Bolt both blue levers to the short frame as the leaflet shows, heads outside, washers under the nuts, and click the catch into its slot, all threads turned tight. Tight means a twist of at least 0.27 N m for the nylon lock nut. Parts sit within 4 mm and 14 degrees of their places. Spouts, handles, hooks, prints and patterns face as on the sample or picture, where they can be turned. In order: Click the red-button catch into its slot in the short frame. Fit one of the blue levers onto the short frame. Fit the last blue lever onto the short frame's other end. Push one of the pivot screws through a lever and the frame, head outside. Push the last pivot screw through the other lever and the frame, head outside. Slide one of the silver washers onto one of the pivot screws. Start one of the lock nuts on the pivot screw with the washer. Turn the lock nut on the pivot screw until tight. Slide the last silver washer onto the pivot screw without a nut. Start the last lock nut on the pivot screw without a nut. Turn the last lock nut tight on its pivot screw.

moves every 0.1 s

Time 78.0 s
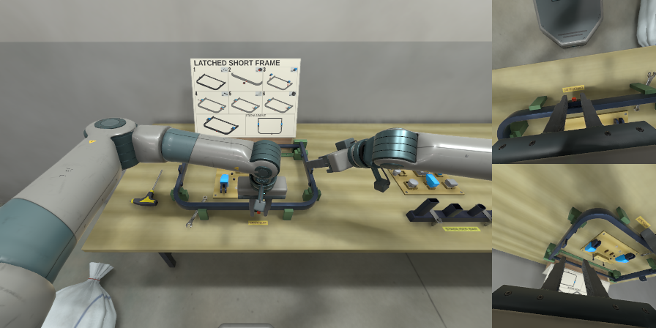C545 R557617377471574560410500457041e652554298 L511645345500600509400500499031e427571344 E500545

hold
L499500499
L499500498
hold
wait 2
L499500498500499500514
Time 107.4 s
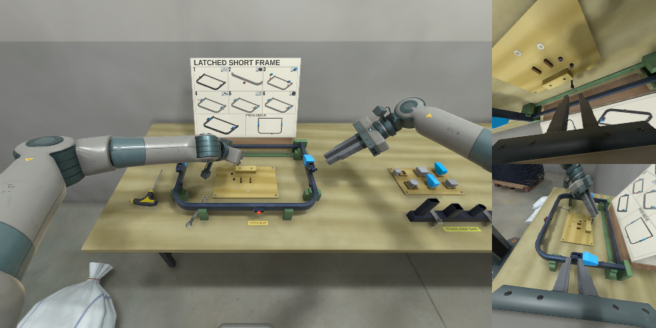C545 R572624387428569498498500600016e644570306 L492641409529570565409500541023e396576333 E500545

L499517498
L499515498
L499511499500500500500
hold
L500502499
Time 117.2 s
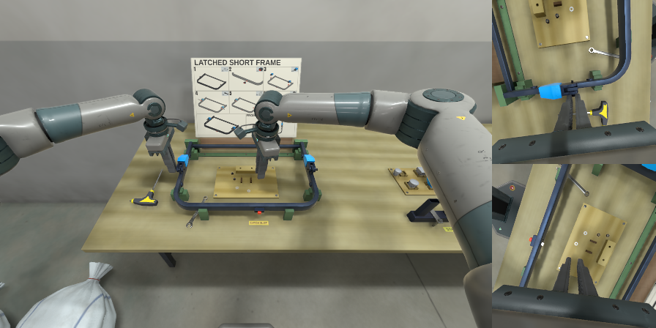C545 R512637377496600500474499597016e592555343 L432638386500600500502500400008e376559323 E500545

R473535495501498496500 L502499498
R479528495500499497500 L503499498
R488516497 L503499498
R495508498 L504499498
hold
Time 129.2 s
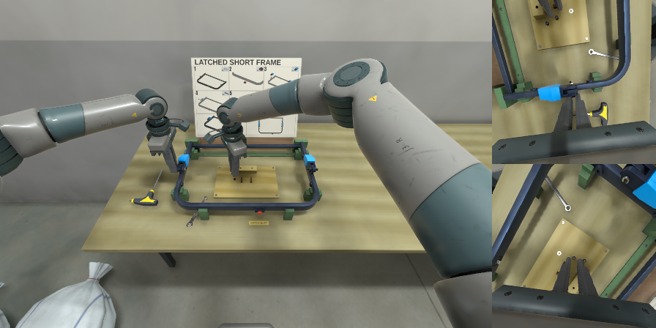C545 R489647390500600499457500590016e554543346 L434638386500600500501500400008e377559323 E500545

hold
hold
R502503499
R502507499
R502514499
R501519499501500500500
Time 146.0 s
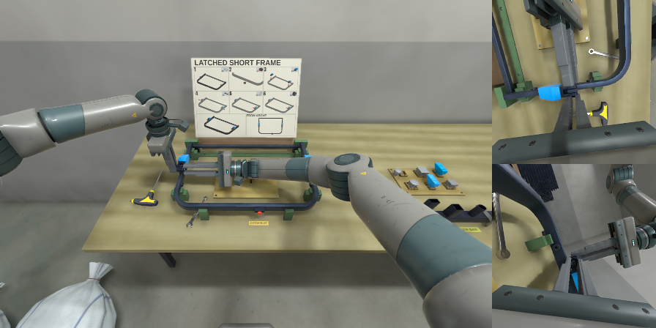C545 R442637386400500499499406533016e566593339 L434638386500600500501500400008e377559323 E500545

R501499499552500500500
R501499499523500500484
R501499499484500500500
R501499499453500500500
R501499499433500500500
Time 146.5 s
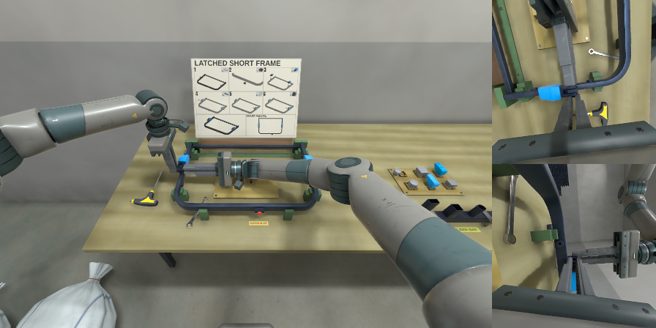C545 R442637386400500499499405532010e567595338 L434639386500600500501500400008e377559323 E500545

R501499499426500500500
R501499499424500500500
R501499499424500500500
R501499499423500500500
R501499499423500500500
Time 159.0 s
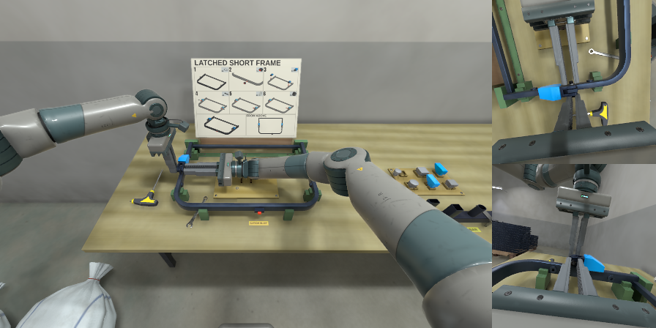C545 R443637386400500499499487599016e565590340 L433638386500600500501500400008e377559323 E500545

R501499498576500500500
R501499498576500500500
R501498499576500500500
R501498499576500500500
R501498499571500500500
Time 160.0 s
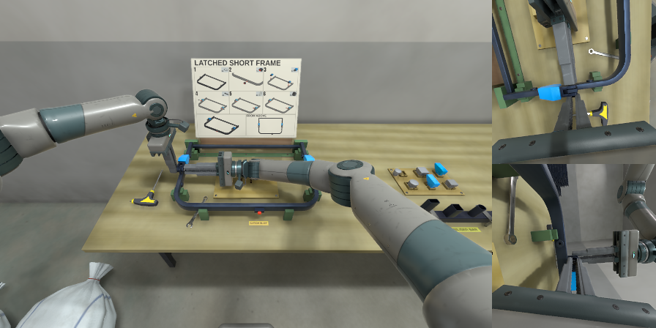C545 R443637386400500499499406533010e568597337 L433638386500600499501499400008e377559323 E500545

R501499499426500500500
R501498499424500500500
R501498499424500500500
R501498499424500500500
R501498499424500501500
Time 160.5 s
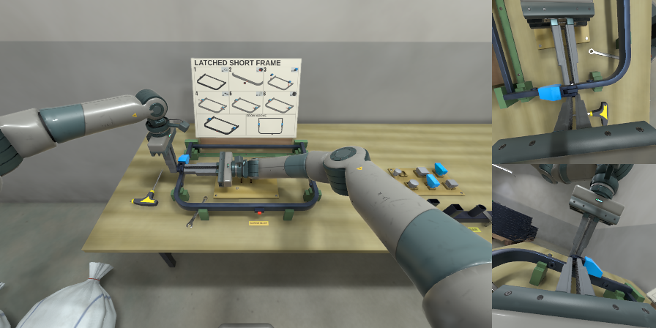C545 R443637386400500498498488599010e565589340 L434638386500600499501499400008e377559323 E500545

R501498499423500501500
R501498499423500500500
R501498500424500500500
R501498500424501500500
R501498500424501500500
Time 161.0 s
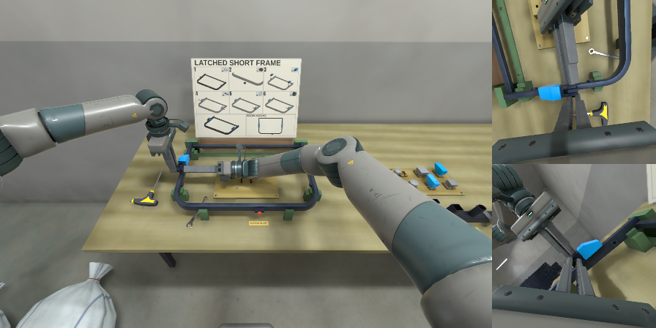C545 R443637386400500498499584554010e560584342 L434638386500600500501500400008e377559323 E500545

R502498500428501500500
R502498500448500500500
hold
hold
R501499500498501500500
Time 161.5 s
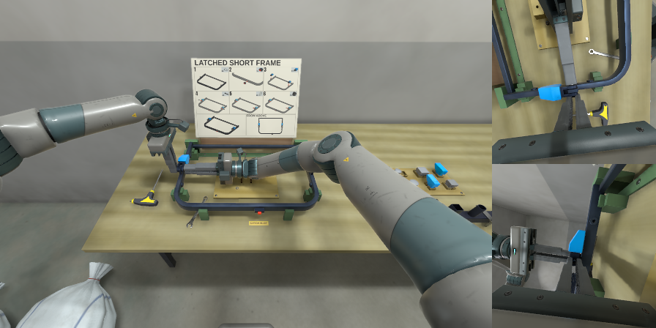C545 R443637386400500498500600500010e558581343 L434638386500600500501500400008e377559323 E500545

hold
hold
R501499500525501500510e508513496
R501499500551501500506
R502499499570501500500
R502499498575500500500
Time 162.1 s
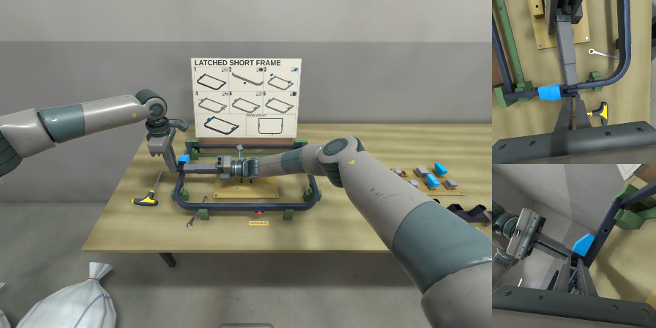C545 R443637386400500499500590543016e561584342 L433638386500600500501500400008e377559323 E500545

R501499498572500500500
R501499498568500500500
R501499499568500500500
R501498499571500501500
R501499498574500500500
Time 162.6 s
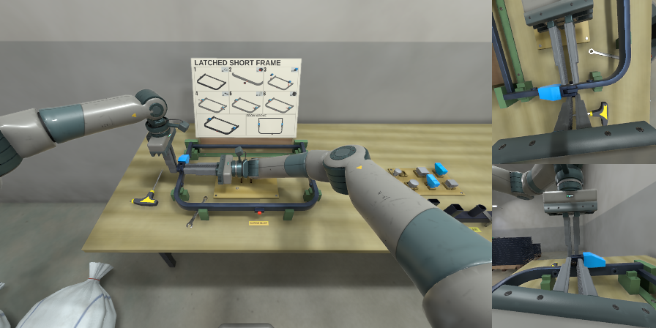C545 R443637386400500499499519598016e565589340 L434638386500600500501500400008e377559323 E500545

R501499498575500500500
R501499498576500500500
R501499499576500500500
R501499499576500500500
R501499499574500500500
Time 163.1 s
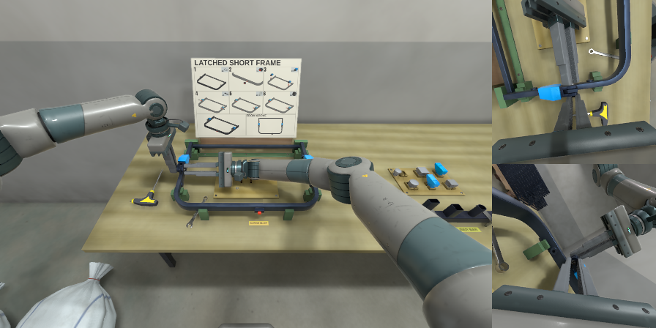C545 R443637386400500499499414552016e567595338 L434638386500600500501500400008e377559323 E500545

R501499499560500500500
R501499499537500500500
R502498499503500500484
R501498498469500500500
R501499499444500500500
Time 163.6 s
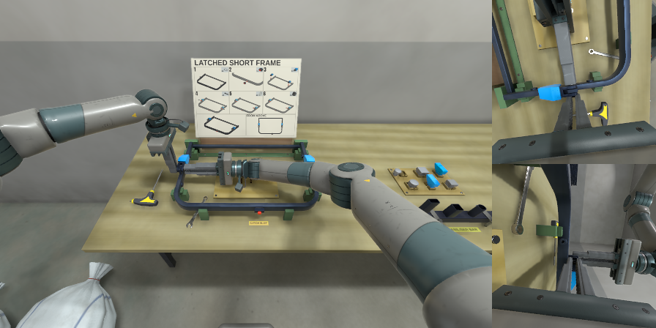C545 R443637386400500499499401514010e568598337 L434638386500600500501500400008e377559323 E500545

R501499499430500500500
R501499499425500500500
R501498499424500500500
R501498499424500500500
R501498499424500501500
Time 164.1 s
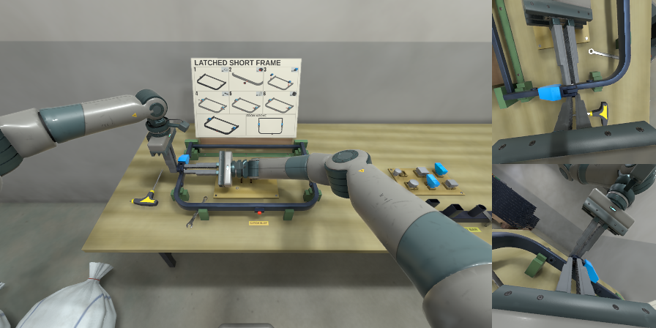C545 R443637386400501499499464593010e565590340 L434638386500600499501499400008e377559323 E500545

R501498499424500501500
R501498499424500500500
R501498499424500500500
R502498500424500500500
R501498500423501500500
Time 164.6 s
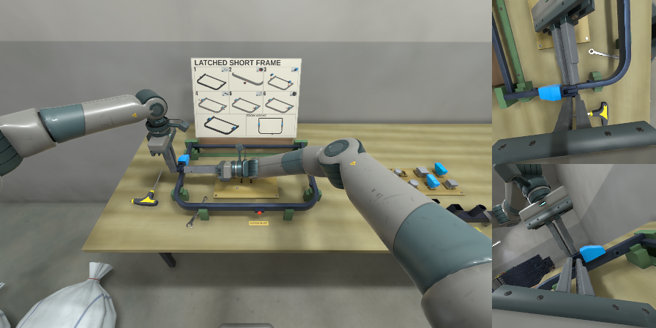C545 R443637386400500498498568573010e561584342 L434638386500600500501500400008e377559323 E500545

R501498500423501500500
R502498500435501500500
R502498500459501500500
R502499500493500500510e502506497
R501499500529501500506
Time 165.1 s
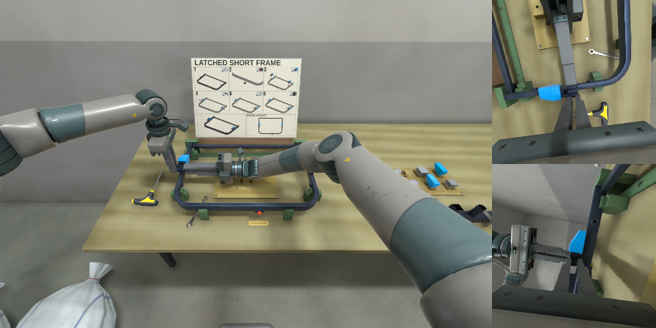C545 R443637386400500498500600504020e559581343 L434638386500600500501500400008e377559323 E500545

R501500498556500500500
R501499498571500500500
R501499498574500500500
R501499499570500500500
R501499498567500500500
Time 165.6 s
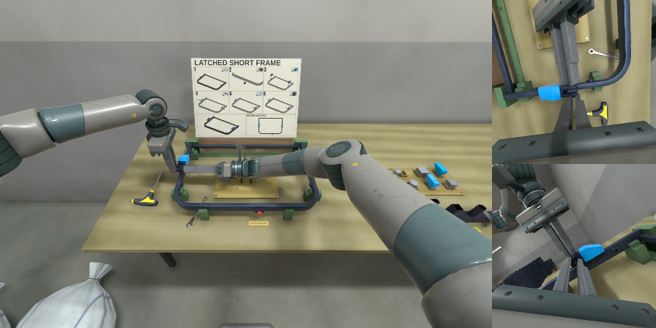C545 R443637386400500499499557582016e562586341 L433638386500600500501500400008e377559323 E500545

R501499499569500500500
R501498499572500501500
R500499498575500501500
R501499498576500500500
R501499498576500500500
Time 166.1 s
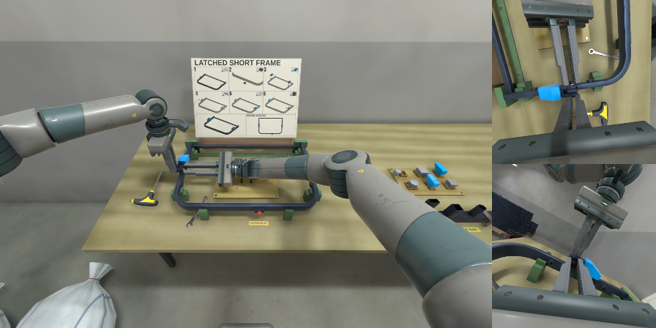C545 R443637386400500499499467594016e566592339 L434638386500600500501500400008e377559323 E500545

R501498499576500500500
R501499499575500500500e502520491
R501499499571500500500
R501499499552500500500
R501498499526500500484
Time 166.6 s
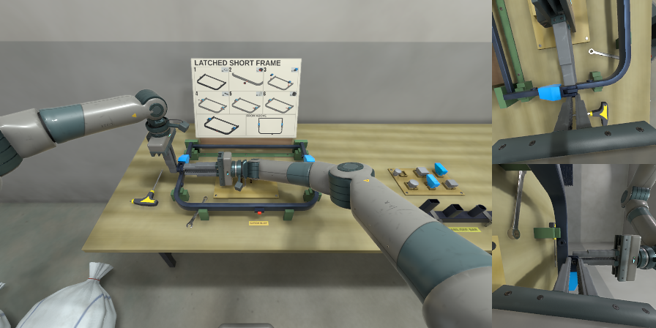C545 R443637386400500499499400508016e568598336 L433638386500600500501500400008e377559323 E500545

R501498499488500500500e494493504
R501499499457500500500
R501499499436500500500
R501499499427500500500
R501498499425500500500
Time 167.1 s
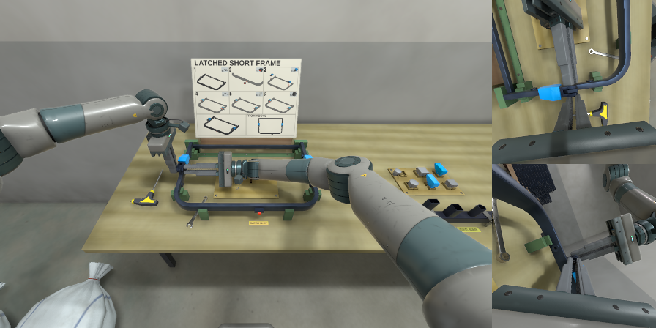C545 R443637386400500499499419558010e566594338 L434639386500600499501499400008e377559323 E500545

R501498499424500500500
R501498499424500500500
R501498499424500500500
R501498499424500500500
R501498499424501500500
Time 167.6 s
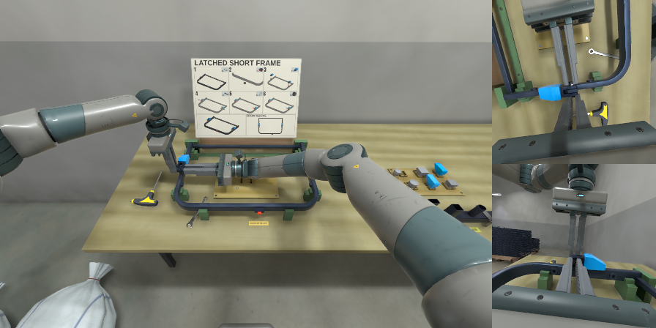C545 R443637386400500498498517599010e562587341 L434638386500600500501500400008e377559323 E500545

R501498500423501500500
R501498500423501500500
R501498500424501500500
R502498500426501500500
R502498500444501500500
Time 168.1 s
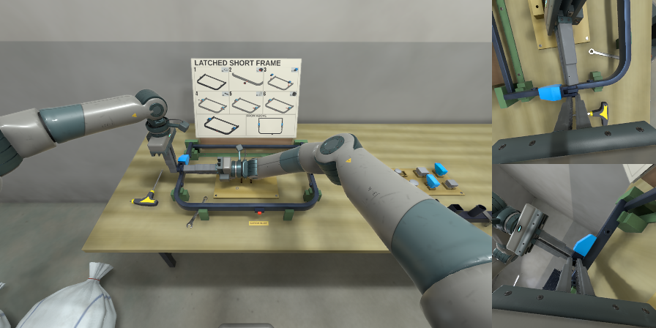C545 R443637386400500498500596528010e559581343 L434638386500600500501500400008e377559323 E500545

R502498500468501500500
hold
hold
R501499500
hold
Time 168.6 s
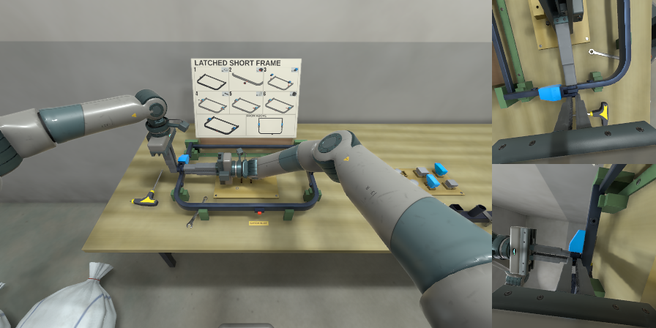C545 R443637386400500498500600500010e558580343 L434638386500600500501500400008e377559323 E500545

R501499500509500500510e503511497
R501499500532500500507
R502499500556501501500
R502499498571501501500
R502499498574500500500
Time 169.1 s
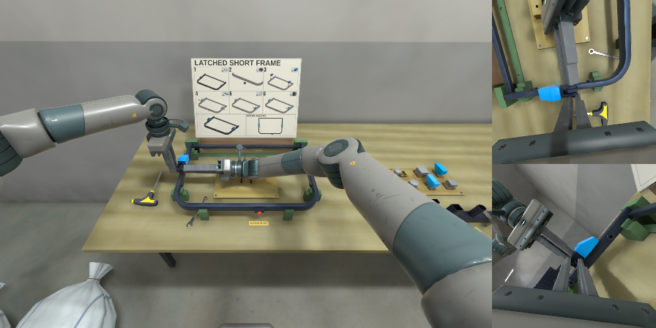C545 R443637386400500499499581559017e561584342 L433638386500600500501500400008e377559323 E500545

R501499499570500500500
R500499498567500500500
R501500498568500500500
R501498499572500500500
R501499498575500500500
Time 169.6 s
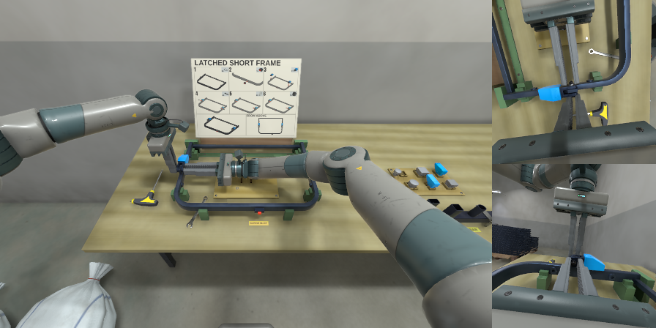C545 R443637386400501499499491600017e564589340 L434638386500600500501500400008e377559323 E500545

R501499499576500500500
R501499498576500500500
R502499499576500500500
R501498499575500500500e503520491
R501499499572500500500
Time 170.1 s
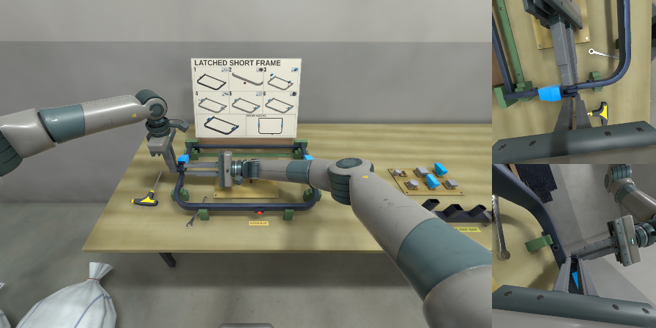C545 R443637386400500499499407536017e567595338 L434638386500600500501500400008e377559323 E500545

R501499499554500500500
R501499499529500500484
R501499499492500500500e494493504
R501499499460500500500
R501499499437500500500
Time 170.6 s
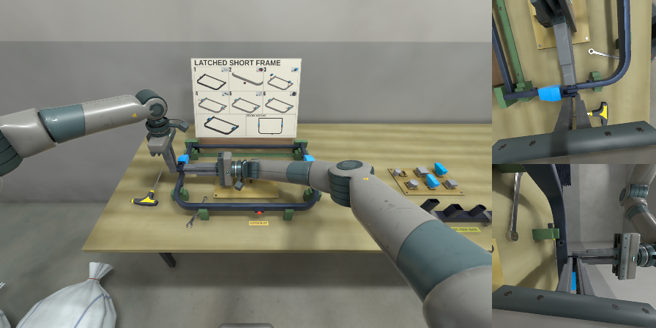C545 R443637386400500499500404527009e568597337 L433638386500600499501499400008e377559323 E500545

R501499499427500500500
R501498499425500500500
R501498499424500500500
R501498499424500500500
R501498499424500501500
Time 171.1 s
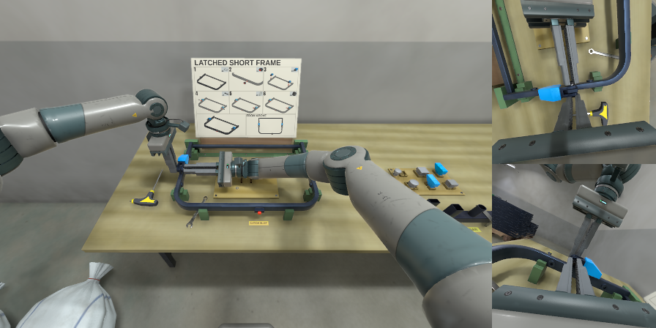C545 R443637386400501499499481598009e565589340 L434638386500600499501499400008e377559323 E500545

R501498499424500501500
R501498499423500501500
R501498500423500500500
R501498500423500500500
R501498500424500500500
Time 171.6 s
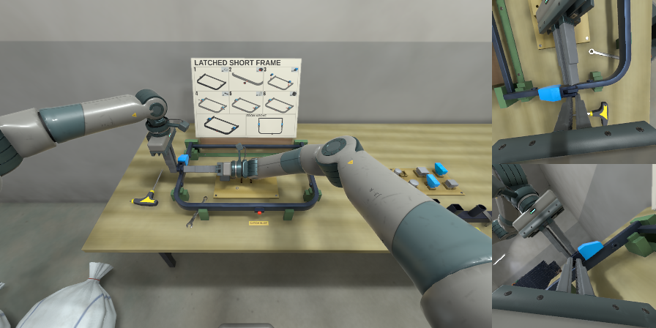C545 R443637386400500498499580560009e560583342 L434638386500600500501500400008e377559323 E500545

R501498500424501500500
R501498500441501500500
R501499500465500500500
R501499500486500500500
hold
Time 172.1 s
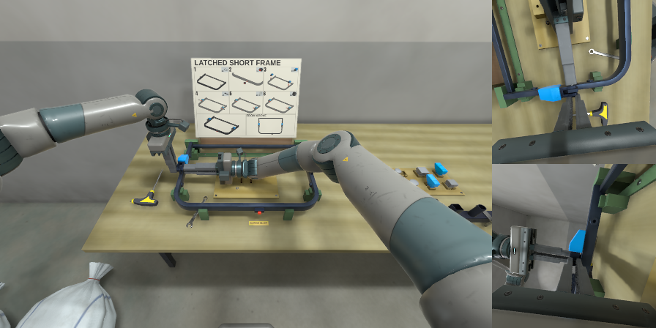C545 R443637386400500498500600501009e557580343 L433638386500600500501500400008e377559323 E500545

hold
R501499499500500500500
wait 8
R501499499523501500510e506511497
R501499499546501500507
R502500499565501500500
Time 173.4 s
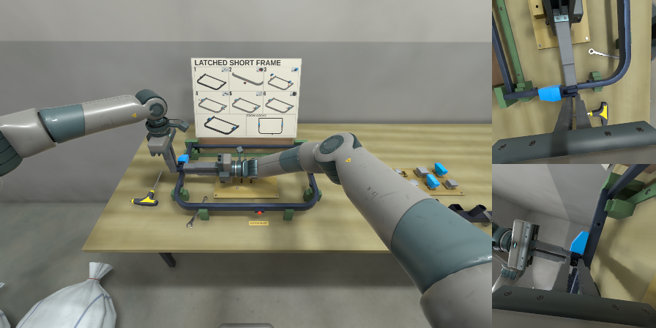C545 R443637386400500499500598521017e560582343 L434638386500600500501500400008e377559323 E500545

R501498499569500500500
R501499499569500500500
R501498499567500500500
R501499498567500500500
R501499498568500500500
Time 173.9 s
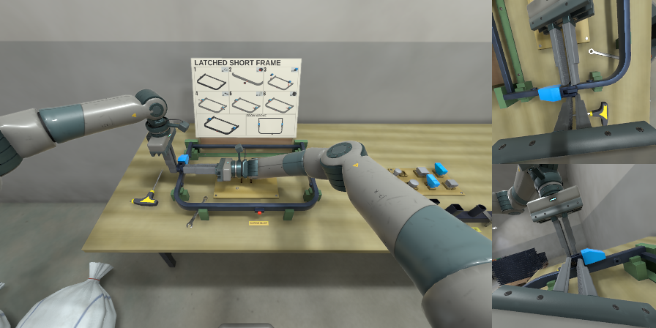C545 R443637386400500499499535594016e563587341 L434638386500600500501500400008e377559323 E500545

R501499498570500500500
R501499499569500500500
R501499499552500500500
R501498499530500500500
hold
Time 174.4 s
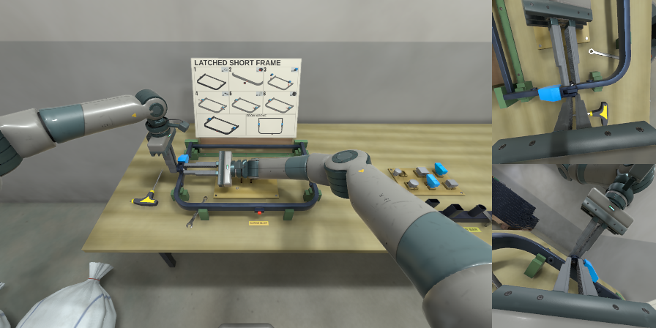C545 R443637386400500499499452588016e565591340 L434638386500600500501500400008e377559323 E500545

hold
hold
R501499499500500500484
hold
hold
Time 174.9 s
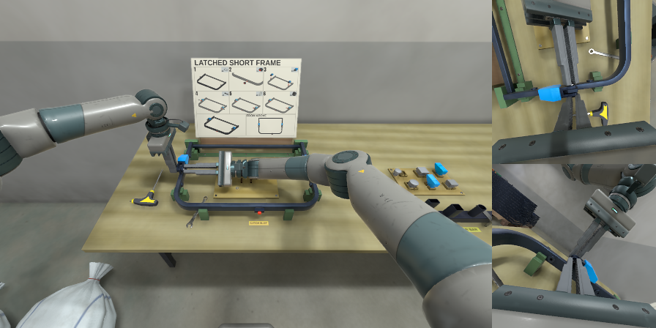C545 R443637386400500499499450587009e566591339 L434638386500600500501500400008e377559323 E500545

hold
R501498499499500500500
R501498499489500500500e492495503
R501498499476500500500
R501498499464500501500
R501499499501500500500 L501499499
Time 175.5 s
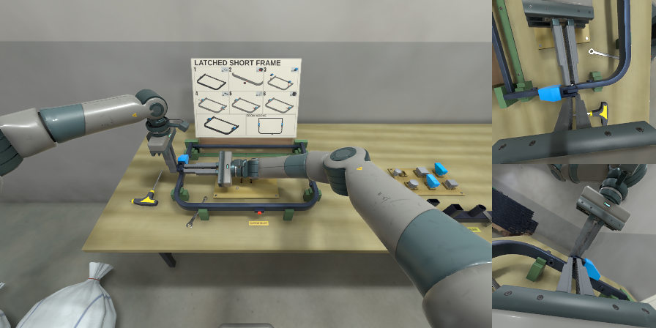C545 R443637386400500499499470595009e564589340 L434638386500600499501499400008e377559323 E500545

hold
hold
hold
hold
R501498499488500500500
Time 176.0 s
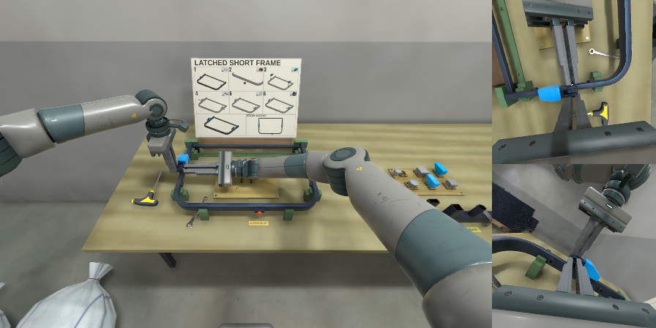C545 R443637386400501499499459591009e564589340 L434638386500600500501500400008e377559323 E500545

R501498499474500500500
R501498499463500500500
R501499499459500500500
R501499499458501500500
R501499499459501500500
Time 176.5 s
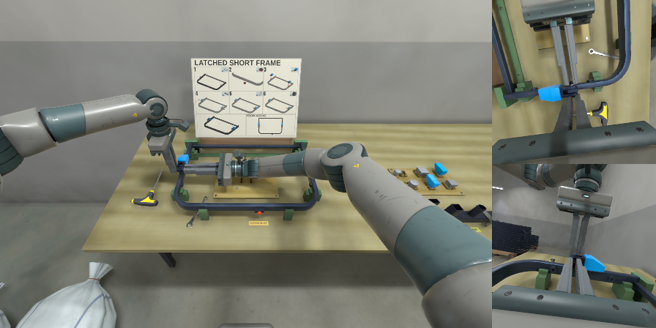C545 R443637386400501498498504600009e563586341 L434638386500600499501499400008e377559323 E500545

R501498499466501500500
R501498499475500500500
R501499499482500500500
R501499499485500501500
R501499499485501501500
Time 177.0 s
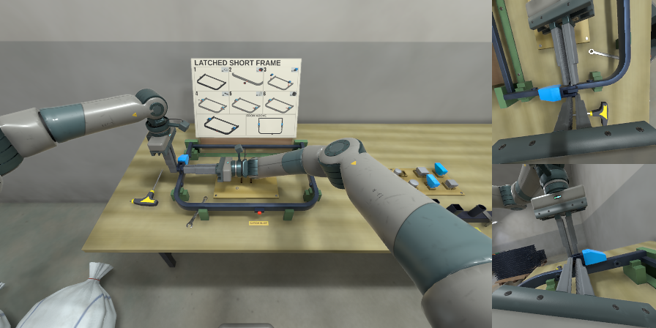C545 R443637386400501498498540592009e561584342 L434638386500600499501499400008e377559323 E500545

R501499499485501500500
R501499499485500500500
R501499499485500500500
R501499499485500500500
R501499499485500500500
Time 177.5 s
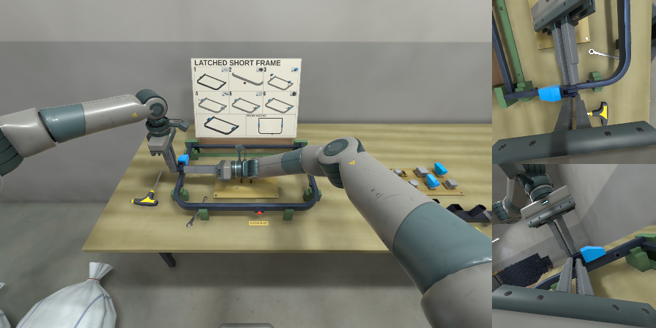C545 R443637386400500498499558582009e561584342 L434638386500600499501499400008e377559323 E500545

R501499499485500500500
R501499499486500500500
R501499499490500500500
R501499499494500500500
hold
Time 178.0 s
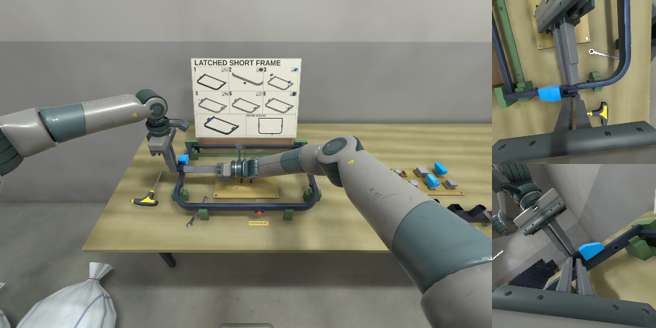C545 R443637386400500498499570572009e560583342 L434638386500600499501499400008e377559323 E500545

hold
hold
R501499499499500500510 L501499499500500500510
R501499499499500500508 L501499499500500500508
hold
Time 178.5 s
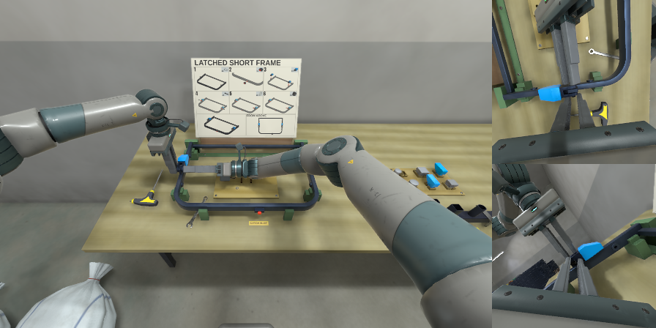C545 R443637386400500498499571571017e560583342 L434638386500600499501499400016e377559323 E500545

hold
R501498499504500500500 L500496499
R501498499511500500500 L497494499
R501498499524500500500 L495485499
R501499498538501501500 L493472499
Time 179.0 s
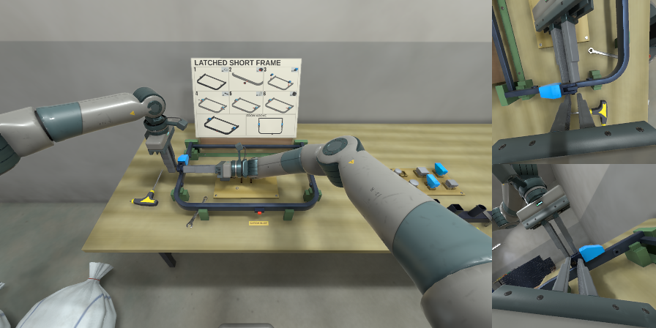C545 R443637386400501498499558581017e560583342 L432636386500600499501499400016e377559323 E500545

R502498498547501501500 L494463499
R505498498549501501500 L496464499
R510493499540500500500 L498474498
R517486499527500500500 L499485499
R525476500514501499500 L500494499
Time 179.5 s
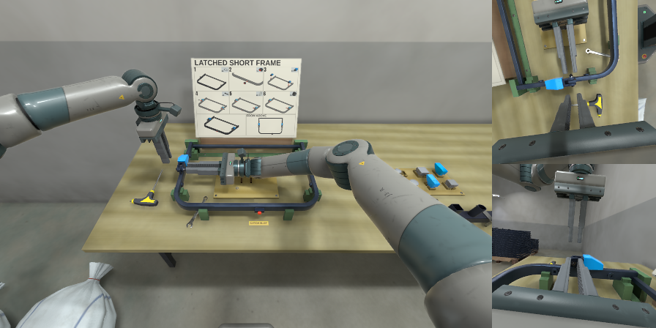C545 R446634386400500499499504600017e566585342 L430625386500600499501499400016e375553322 E500545

R531467499506502497500e543473504
R539466501502505492500
R546472501500509487500
R552481502500513482500
R556489502500515478500
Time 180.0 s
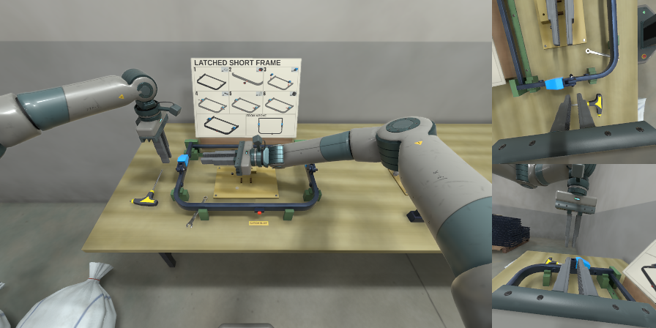C545 R464624387402516512512500599017e590570342 L430625386500600499501499400016e375553322 E500545

R558492502500516475500
R559494502500517474500
R560494502500517474500
R561495502500517475500e538473482
R561494502500517475500
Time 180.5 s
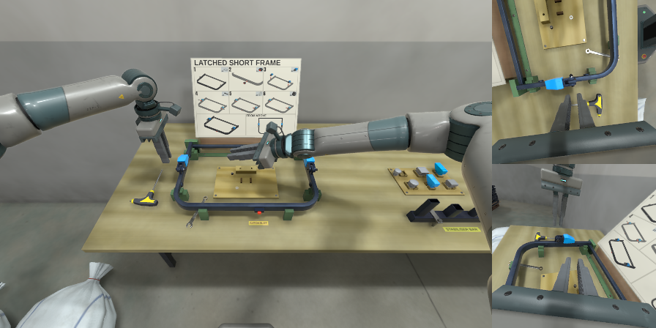C545 R489621389420549535535491593017e613556334 L430624386500600499501499400016e374553322 E500545

R561494502500517474500
R562494501499515474500
R563495500497510474500
R563499498494504475500e499434492
R563502497492497476500e494434492
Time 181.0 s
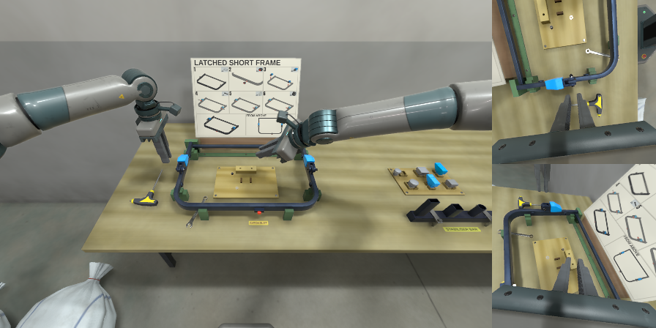C545 R515619390450574544543478587017e621537329 L430624386500600499501499400016e374553322 E500545

R563503497489492477500e497451491
R565504496487489478500e505478491
R567504495486487478500e509495492
R568504493485486477500e506501496
R570504493485485477500e500500500
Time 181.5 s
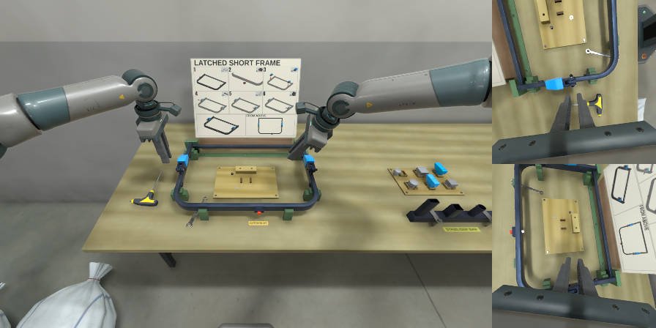C545 R543621389472594522521484596017e624526324 L430625386500600499501499400016e374553322 E500545

R569503493484485477500e494496503
R567504494485486478500
R559509495488489481500
R549517497491492485500e495515508
R536526498495495491500e501524506
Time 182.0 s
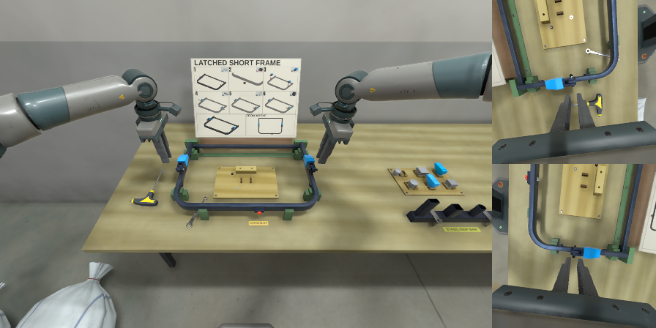C545 R567624387495600502502498600017e623526325 L430625386500600499501499400016e374553322 E500545

R525530499e503527505
R516526499
R509518500500500499500
R504509500
hold
